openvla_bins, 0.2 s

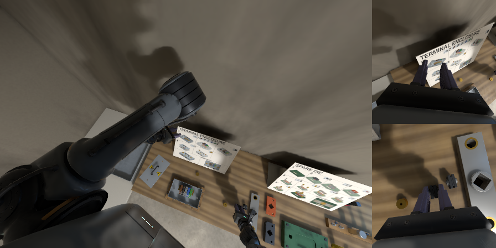R 354 564 837, 17 -5 98, 94 31 -15, 24. L -55 51 729, 55 -1 83, 56 74 -36, 32. Base. Camera 1018, 0 -43 -90

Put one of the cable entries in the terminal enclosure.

124 125 122 126 126 125 0 128 128 128 128 128 128 87 128 128 128
